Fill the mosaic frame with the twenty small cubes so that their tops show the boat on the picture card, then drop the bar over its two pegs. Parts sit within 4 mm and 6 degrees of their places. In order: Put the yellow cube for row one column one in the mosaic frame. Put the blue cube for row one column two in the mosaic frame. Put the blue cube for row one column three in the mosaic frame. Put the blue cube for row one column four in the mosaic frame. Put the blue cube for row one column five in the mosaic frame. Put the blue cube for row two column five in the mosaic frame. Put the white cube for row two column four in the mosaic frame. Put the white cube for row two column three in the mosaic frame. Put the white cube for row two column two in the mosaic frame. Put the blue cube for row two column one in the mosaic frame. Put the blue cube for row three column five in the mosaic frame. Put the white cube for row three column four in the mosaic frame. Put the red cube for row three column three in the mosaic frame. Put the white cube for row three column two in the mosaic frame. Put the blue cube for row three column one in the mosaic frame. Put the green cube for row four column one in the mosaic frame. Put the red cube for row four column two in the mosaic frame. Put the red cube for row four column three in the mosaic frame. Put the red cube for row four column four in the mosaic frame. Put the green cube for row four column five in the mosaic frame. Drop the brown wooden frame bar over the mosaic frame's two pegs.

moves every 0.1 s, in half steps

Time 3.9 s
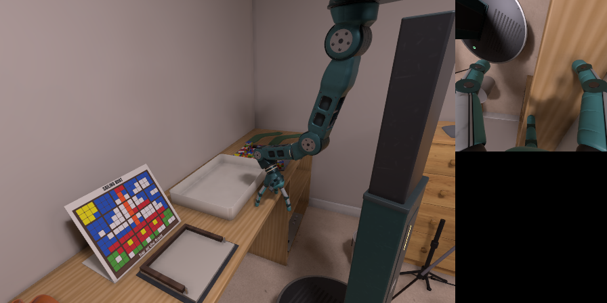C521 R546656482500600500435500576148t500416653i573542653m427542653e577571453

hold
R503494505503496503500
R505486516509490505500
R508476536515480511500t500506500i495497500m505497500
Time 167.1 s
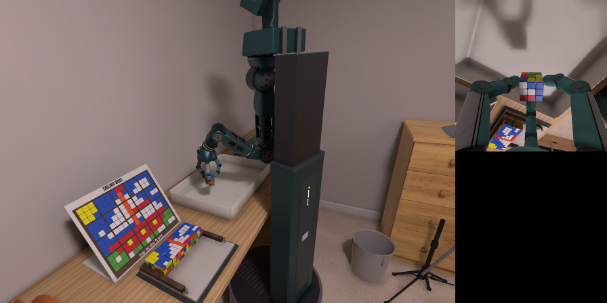C521 R470625494501600500591499458044t500470652i527516651m474515651e540601505

R482500377498452499500i486490494
R485500376498452499500i486489494
R487502374498452499500i486489494
R492502374498452499500i486489494
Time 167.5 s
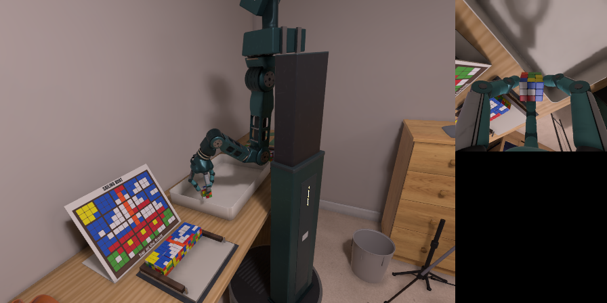C521 R467625471501600500599499488044t500470652i527516651m474515651e530601499

R494502374498454499500i486489494
R496504373498452499500i486489494
R499510376497454501500i486489494
R502514379497456501500i486489494
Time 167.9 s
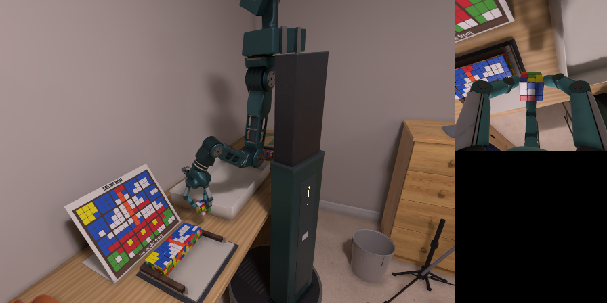C521 R466627441501600501596498528044t500470652i527516651m474515651e522599489

R506518393497460501500i486489494
R508522414497468501500i486489494
R506526447497480501500i486489494
R503524471497490501500i486489494
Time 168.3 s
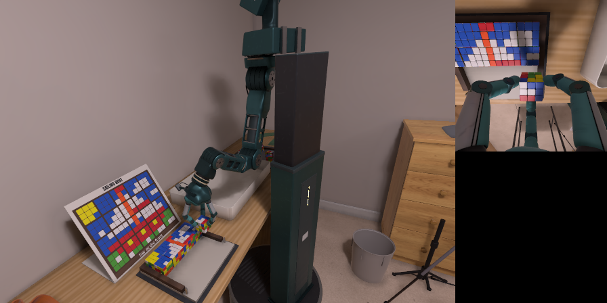C521 R468631423501600501587499550044t500470652i527516651m474515651e519597481

R501516490i486489494
R499506497i486489494
Ri486489494
Ri486489494
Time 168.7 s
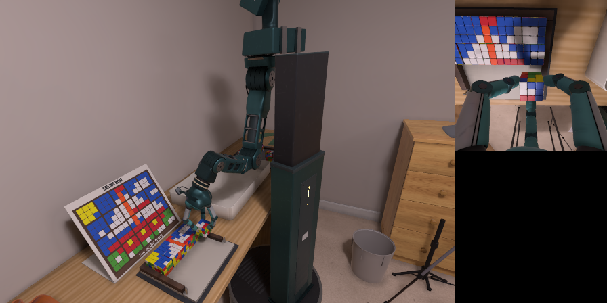C521 R468633421500600500586500551044t500470652i527516651m474515651e519597481

Ri486489494
Ri486489494
Ri486489494
Ri486488494
R500504500i486488494
R500524500i487488494
R501544503i487488494
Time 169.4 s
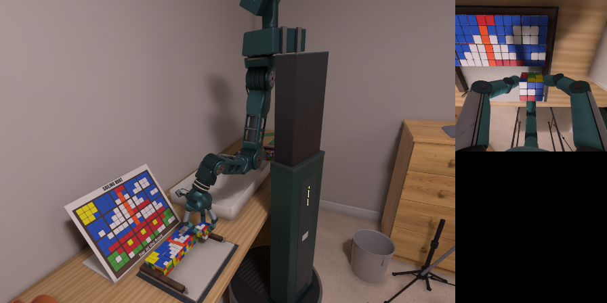C521 R468637421500600500586500551044t500470652i527516651m474515651e520597482

R501546503i487488494
R501538503i487488494
R503526505i487488494
R505518506t500509497i490491496m510495497
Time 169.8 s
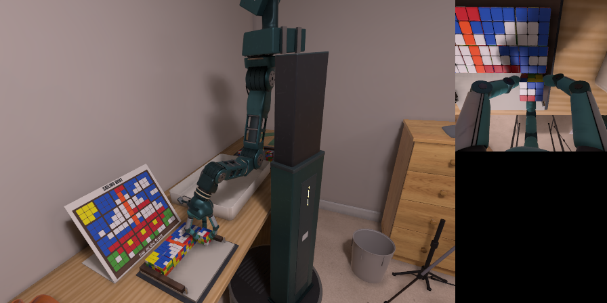C521 R468644422500600500586500551044t500470652i527516651m474515651e521598484

R503512503t500503499i496497499m503498499
R500506500t500499500i501500500m499500500
R500502500t500499500
R500496500t500498500i501501500m499501500
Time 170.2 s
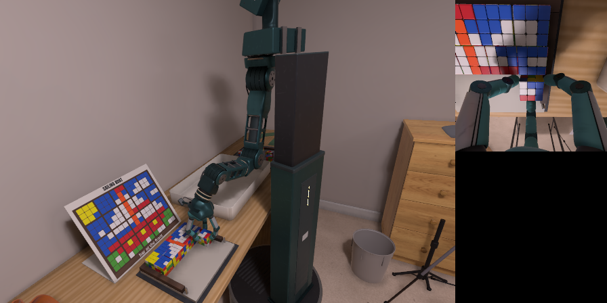C521 R469646422500600500586500551048t500468652i529517652m473516652e522598484

R500480500t500498500i502501500m498501500
R501466496
R512472475t500499500
R523488453t500498500m498501500
